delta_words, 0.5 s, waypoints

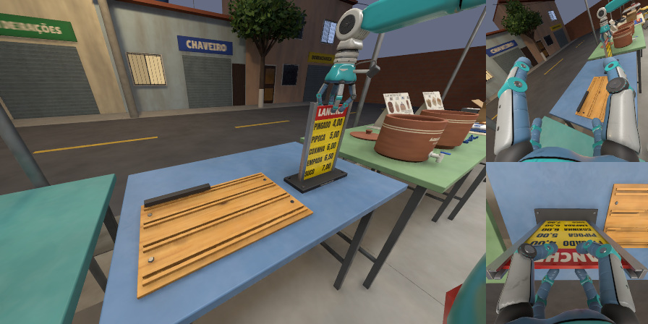R 299 69 568, -3 100 3, -96 -4 28, 41, tips 0 -27 123, 27 0 123, 0 27 123, -27 0 123. L -343 -57 74, 43 7 90, 86 -33 -39, 126, tips 0 73 123, 73 0 123, 0 -73 123, -73 0 123. Base. Head -37 25. Camera 338, 0 43 90, 100 0 0

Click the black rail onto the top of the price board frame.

R left 28 up 63 near 10 tipaway 2 tipleft 1 open 21t500490500i510500500m500510500r490500500 L right 0 B500500500 E500500
